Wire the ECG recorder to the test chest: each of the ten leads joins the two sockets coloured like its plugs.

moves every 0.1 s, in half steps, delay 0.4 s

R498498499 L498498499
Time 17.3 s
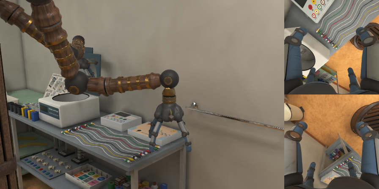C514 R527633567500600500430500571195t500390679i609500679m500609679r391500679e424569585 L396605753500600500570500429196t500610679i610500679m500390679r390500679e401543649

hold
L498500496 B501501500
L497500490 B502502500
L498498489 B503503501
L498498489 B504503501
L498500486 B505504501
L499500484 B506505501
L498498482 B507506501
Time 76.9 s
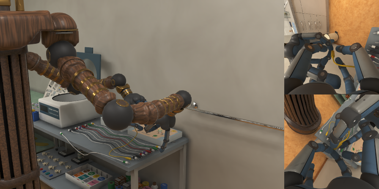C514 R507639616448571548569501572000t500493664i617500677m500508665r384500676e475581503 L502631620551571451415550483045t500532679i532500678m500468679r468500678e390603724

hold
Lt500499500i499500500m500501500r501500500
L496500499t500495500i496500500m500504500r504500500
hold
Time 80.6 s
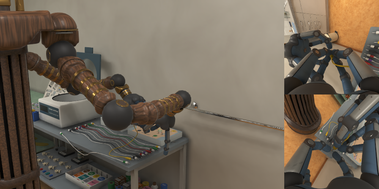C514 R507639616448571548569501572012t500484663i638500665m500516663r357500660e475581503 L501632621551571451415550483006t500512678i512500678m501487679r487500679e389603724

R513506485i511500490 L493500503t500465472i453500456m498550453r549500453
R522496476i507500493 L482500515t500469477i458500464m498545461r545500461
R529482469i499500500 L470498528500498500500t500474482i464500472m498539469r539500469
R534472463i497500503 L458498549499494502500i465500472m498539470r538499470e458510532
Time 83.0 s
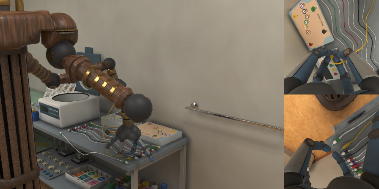C514 R479677622499600500556500583012t500484663i646500657m500516663r355500658e493581522 L462638742522597496465504406005t500512678i512500678m500487679r487500678e346597756

L474516596503472517500i453500455e519472511
L482534563502482511500e515488503
L489550536504490505500
L494558515503496502500i453500456r548500455
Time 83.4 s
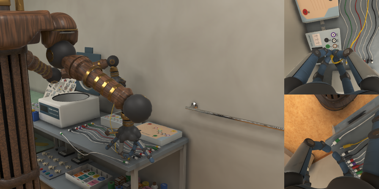C514 R479678622499600500556500583012t500484663i646500657m500516663r355500658e493581522 L454640771506600498493499400005t500512678i512500678m500487679r487500678e348589760

L498556503t500467474i455500459m499548457r547500458
L498542499t500469477i458500463m499545461r544500462
L497524498t500474482i464500471m499539469r538500470
L497508500i464500472m499539470
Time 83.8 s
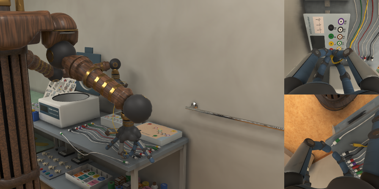C514 R479678622499600500556500583012t500484663i646500657m500516663r355500658e492581521 L451650781500600499502499400005t500512678i512500678m501487679r487500678e349590760

L497500500
hold
hold
hold
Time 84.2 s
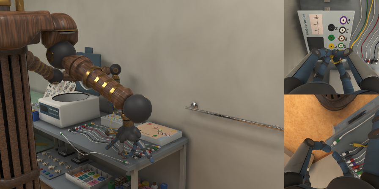C514 R479678622499600500556500583012t500484663i646500657m500516663r355500658e492581521 L451657781500600500502500400006t500512678i512500678m501487679r486500679e349593758

hold
R499502502 L498500499
R502506504498502499500 L500502497
R500518503 L500506497
R499528502 L501510498
R497534500 L500516497
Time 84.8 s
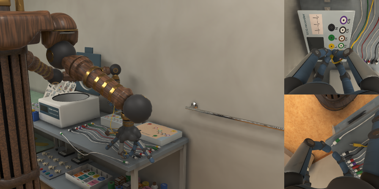C514 R479678622499600500556500583012t500484663i646500657m500516663r355500658e493581522 L451657781500600500502500400006t500512678i512500678m501487679r486500679e349593758

R498534499 L498520499e505500496
R496524499 L496524499
R497514500 L497522500
L497522500
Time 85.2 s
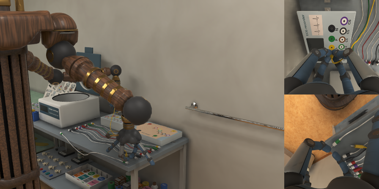C514 R480684622499600499556501583012t500484663i646500657m500516663r355500658e492585523 L452659781500600500502500400006t500512678i512500678m501487679r486500679e350594757

R498500499 L497522500
L497526498t500472480i462500469m499541467r540500468
L497526498t500469476i458500463m499545461r544500462
L497528500t500466473i454500457m499549455r547500456
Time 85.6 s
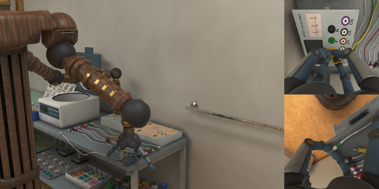C514 R480688622500600499556501583012t500484663i646500657m500516663r355500658e491586524 L452665781500600500502500400006t500512678i512500678m501487679r486500679e350595756

L497528500t500465472i453500455m500550453r549500454
L496530499
hold
hold
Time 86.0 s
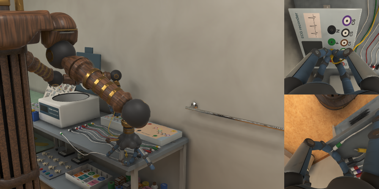C514 R480688622500600500556501583012t500484663i646500657m500516663r355500658e491586524 L452667781500600500502500400005t500512678i512500677m500487678r487500678e351596755

hold
hold
R499498504 L496530499
hold
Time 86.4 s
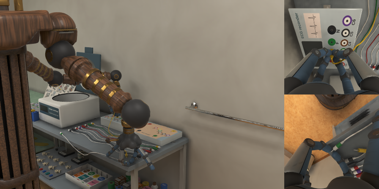C514 R480688622500600500556501583012t500484663i646500657m500516663r355500658e491586524 L452667781500600500502500400005t500512678i511500677m501487678r487500678e351596755

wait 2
Rt500505500m500495500 L496520499t500481488i473500481m500529480r528500481
L496512499t500499500i499500500m500501500r501500500
Rt500505500m500495500 L496506499t500501500i501500500m500499500r499500500
Rt500505500m500494499 L496502499t500501500m500499500
Rt500505500m500494499 L496500499t500501499i501500499m500499499r499500499e502494504
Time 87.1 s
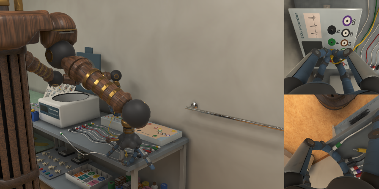C514 R480688622500600500556501583012t500485663i646500657m500516663r355500658e492587525 L452667781500600500502500400005t500512678i512500677m501487678r487500678e351596755

Rt500501499i499500500m500497498 Lt500502499i502500499m500498499r498500499
Rt500502497i498500502m500495495r503500503 L496492499t500509499i509500499m500490499r492500499
R498496499t500504497i495500504m500493495r505500504 L497484498t500516500i517500500m499485500r486499500
R498488499t500505497i493500506r507500505 L498464499t500514501i516500502m499485501r486499501
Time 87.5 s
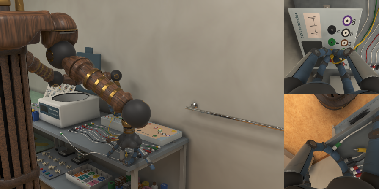C514 R480688623500600499556501583000t500492663i646500657m500509663r355500658e491587524 L452668781500600500502500400011t500515679i514500678m501485679r484501679e350596756

R498476499i495500504m500492495r506500505 L497442500i510500502
R500458500502500501500t500506496i494500504m500491494r504500504 L497418500e505466518
R503442500505502503500t500506495i495500503m500490493r504500503 L497408498e505460521
R513424499511504512500t500507494i496500503m500490492 L500416490498502499500e506468516
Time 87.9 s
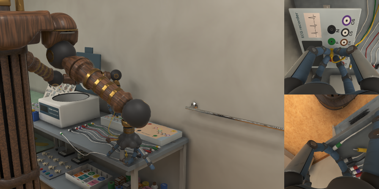C514 R480687623500600499556501583000t500492663i643500660m500508663r358500661e492586524 L452665781500600500502500400034t500527678i525500677m500474678r475500678e350595757

R526412498518506523500i497500502m500489491r501500500 L502434477498508496500e503482510
R538408498527508534500t500508494m500488491r502500501 L506454453500514493500e493498503
R548408497533510543500t500508493i497500502m500488490r503500502e446492438 L508470430501522488500e488514496
R556406498537512545500t500509492m500487489e440520450 L514476404500530483500e484524491
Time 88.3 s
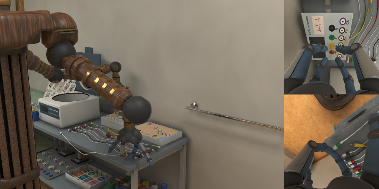C514 R481677623497600502557500582000t500492663i635500666m500508663r365500666e491579519 L452648780501600500502500400045t500532679i532500679m500468679r468500679e349588761

R556408498540514548500i498500502m500486489r503500502e453526469 L516472387499536480500e485528487
R549420500536512543500t500510492i498500502m500485488r503500502 L518472373499538477500e490530486
R540436499530510534500 L520472367497540476500e494530484
R526458501521506522500t500511491i497500501m500484487r503500502 L521470366498542474500e501528481
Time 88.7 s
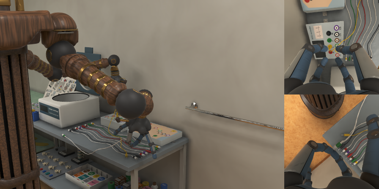C514 R489657623472593523562500578000t500492663i632500668m500508663r367500667e481575506 L454638768508600500489501401045t500532679i532500679m500468679r468500679e346590760

R512480501511502512500t500511490i498500501m500483486 L521468363498544474500e508524481
R500494503i498500501m500482485r503500502 L521470363498544474500e514522480
L521470363498544474500e519520479
Rt500512489i497500502m500481484r503500501 L522470364498544474500e527518480
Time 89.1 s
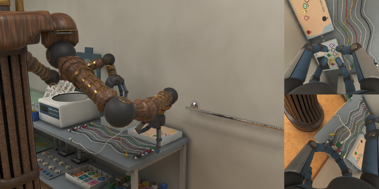C514 R499640623451574546569500573000t500493663i630500670m500508663r370500669e476580503 L460632740525597496461506408045t500532679i532500679m500468679r468500679e344597757

R498500499500502500500t500513488m500480483r502500501 L522468364498542474500e532516479
R498498499 L522468364498542474500e538514478
Rt500514487i497500501m500479481r502500501 L522470364498544474500e541510477
L522470364498544474500e544508475
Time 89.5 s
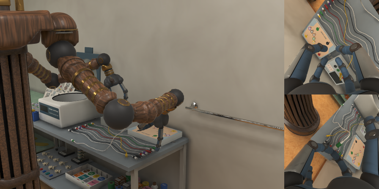C514 R500638624448571549569500573000t500493663i628500671m500508663r373500671e476581504 L466625710540591485435516426045t500532679i532500679m500468679r468500679e348601753

Ri497500501m500478480r503500502 L521468366498544474500e550506474
Rt500515486i498500501m500477479 L520470370498542474500e554502472
Rt500516485i498500501m500477478r503500502 L523474377497538476500e554500472
L524486392499532480500e549502469
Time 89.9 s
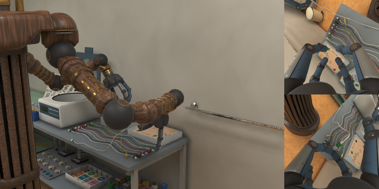C514 R500638623449571549569500572000t500493663i624500673m500508663r375500672e476581504 L472618680549583471419530450045t500532679i532500679m500468679r468500679e357602748

Ri498500501m500475477r503500501 L528504412499524484500e543506467
Rt500517484i497500502m500475476 L533526433498514489500e536512467
Rt500517483m500474475r502500501 L538546446499506494500e531518463
L541558453e529518459
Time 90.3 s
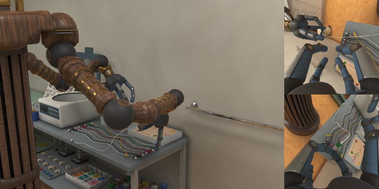C514 R500639624449571549569500572000t500493663i622500674m500508663r378500674e476581504 L477612651551574456414545475045t500532679i532500679m500468679r468500679e369602742

Rt500518482i497500501m500473473r502500501 L543562457498500499500e526518460
L539556462e524516463
Ri498500501r503500501 L534548470e522512469
L521532481
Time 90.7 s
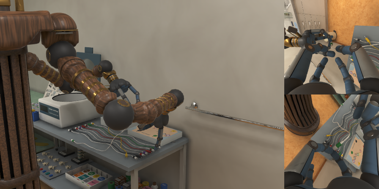C514 R500638624449571549569500572000t500493663i619500675m500508663r381500675e476581504 L485618637551571451415550484045t500532679i532500679m500468679r468500679e377605735

L509518491
L503508500
hold
hold
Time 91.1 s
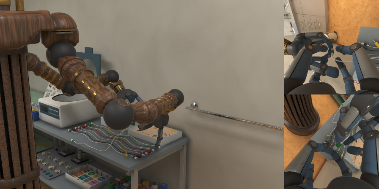C514 R500639623449571549569500572000t500493663i617500676m500508663r384500676e476581504 L493630628551571451415550484045t500532679i532500679m500468679r468500679e381607728

hold
hold
R496498499
R494498498
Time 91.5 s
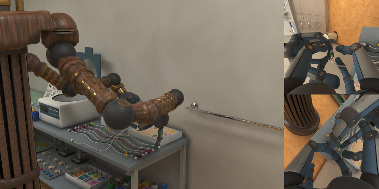C514 R500639624449571549569500572000t500493663i616500677m500508663r384500677e476581504 L494631628551570451415550483045t500532679i532500679m500468679r468500679e381608728

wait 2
Lt500499500i499500500m500501500r501500500
Lt500495500i495500500m500505500r505500500
hold
L496498499t500495500i495500500m500505500r505500500
L496498499503498500500t500495500i495500500m500506500r505500500
Lt500495500i495500500m500505500r505500500
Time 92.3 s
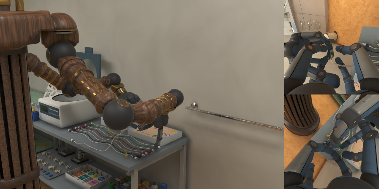C514 R499639623449571549569500572000t500493663i616500677m500508663r384500677e476581503 L494631628551570451415550483044t500531679i531500679m500468679r468500679e381608728

L496498499500500500500t500495500i495500500m500506500r506500500
Lt500495500i494500500m500506500r506500500
Lt500495500i494500500m500506500r506500500
L497498500t500495500i494500500m500506500r506500500
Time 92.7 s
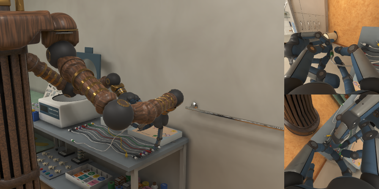C514 R499639623449571549569500572000t500493663i616500677m500508663r384500677e476581503 L494631628552571452415550483030t500524679i525500679m500475679r475500679e381608728

Lt500495500i494500500m500506500r506500500
Lt500495500i494500499m500506499r506500499
Lt500500499i494500499m500507499r507500499
Lt500498498i497500498m500503498r503500498
